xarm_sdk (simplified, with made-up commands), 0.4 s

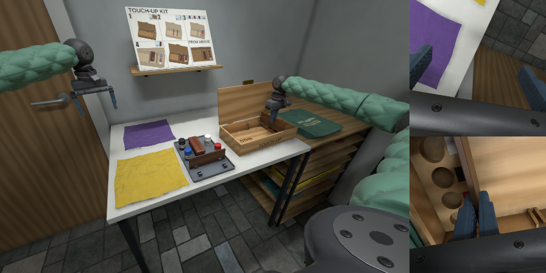R 600 -851 95, -1 0 -100, 16 99 0, 5. L 904 -66 247, 0 0 -100, 0 100 0, 110. Base. Head -35 32. Camera 135 -58 521, 69 -48 -54, -57 -82 0
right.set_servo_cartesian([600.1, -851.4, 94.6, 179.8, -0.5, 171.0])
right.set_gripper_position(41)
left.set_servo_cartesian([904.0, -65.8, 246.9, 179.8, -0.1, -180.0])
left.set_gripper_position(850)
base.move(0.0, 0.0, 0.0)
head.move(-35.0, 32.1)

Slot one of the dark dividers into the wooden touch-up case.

right.set_servo_cartesian([600.7, -851.9, 83.8, 179.9, -0.5, 171.1])
right.set_gripper_position(0)
left.set_servo_cartesian([904.1, -65.8, 246.9, 179.8, -0.1, -180.0])
head.move(-34.9, 32.1)
